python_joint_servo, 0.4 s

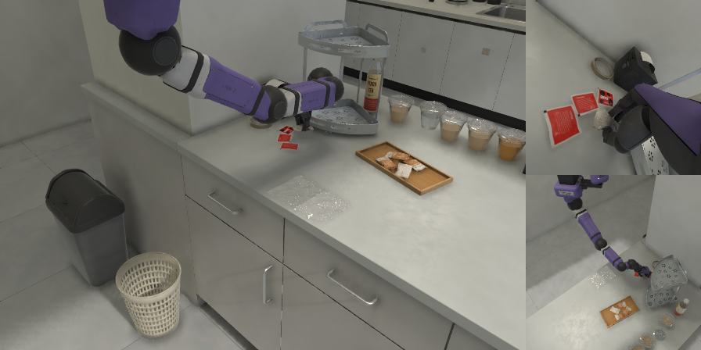R joints 40 49 43 -65 -54 -7, 598 -276 906, 6 -10 -99, 86 51 0, 20, tips 15 30 121, 21 65 123, 4 66 123, -12 74 120, -28 75 108. Torso joints 310. Base. Camera -834 -323 1609, 84 11 -54, 13 -99 0
arm.servo_j([0.702, 0.858, 0.750, -1.131, -0.935, -0.131])
arm.gripper.move(0.020)
arm.move_thumb(0.015, 0.030, 0.121)
arm.move_index(0.021, 0.065, 0.123)
arm.move_middle(0.004, 0.066, 0.123)
arm.move_ring(-0.012, 0.074, 0.120)
arm.move_little(-0.028, 0.075, 0.108)
torso.move(0.310)
base.move(0.000, 0.000, 0.000)

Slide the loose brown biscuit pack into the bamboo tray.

arm.servo_j([0.717, 0.849, 0.773, -1.127, -0.943, -0.111])
arm.gripper.move(0.019)
arm.move_thumb(0.015, 0.031, 0.121)
arm.move_ring(-0.012, 0.073, 0.120)
arm.move_little(-0.027, 0.075, 0.108)
